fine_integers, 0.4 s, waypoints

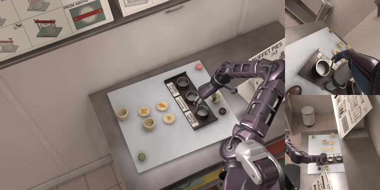R 159 -519 91, 0 0 -100, 91 43 -1, 70, tips 12 -2 104, 20 81 105, 6 80 106, -8 35 53, -18 34 48. Base. Camera 239 305 1374, 14 -55 -83, -99 -12 -9
15851,-51890,9122,-16832,-26506,88,6956,1214,-165,10414,2001,8070,10532,551,8031,10556,-822,3510,5336,-1846,3364,4767,0,0,0

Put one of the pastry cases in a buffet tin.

14077,-54193,9840,-22630,-21762,-43,7050,1223,-247,10419,1994,8128,10519,546,8091,10521,-822,3409,5562,-1796,3314,4917,-3,-2,-3
